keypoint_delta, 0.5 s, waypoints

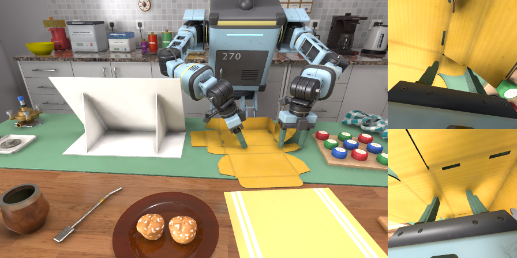R 178 424 763, 44 90 2, -5 0 100, 64. L 350 421 726, -3 100 -1, 100 3 6, 63. Base. Camera 442, 0 44 90, 100 0 0

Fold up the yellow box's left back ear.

R501517501499499501501501492 L484470499488503497497498499 B500500500
